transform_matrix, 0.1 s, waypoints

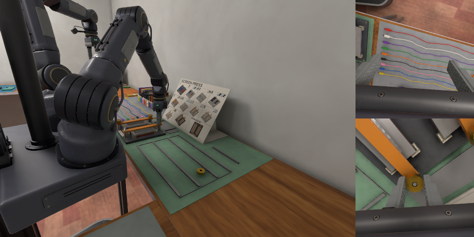R 477 60 66, 0 0 -100, 71 70 0, 28. L 321 482 365, 0 0 -100, 0 100 0, 110. Base. Camera -60 -624 408, 66 66 -35, 72 -69 4
right matrix: -0.705 0.709 0.001 0.477 0.709 0.705 -0.001 0.060 -0.001 0.000 -1.000 0.066; gripper: 0.028
left matrix: -1.000 0.000 -0.002 0.321 0.000 1.000 -0.001 0.482 0.002 -0.001 -1.000 0.365; gripper: 0.110
base: 0.000 0.000 0.000

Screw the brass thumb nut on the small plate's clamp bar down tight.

right matrix: -0.700 0.714 0.001 0.478 0.714 0.700 0.001 0.060 0.001 0.001 -1.000 0.066; gripper: 0.040
left matrix: -1.000 0.000 -0.001 0.321 0.000 1.000 0.000 0.482 0.001 0.000 -1.000 0.365
base: 0.000 0.000 0.001
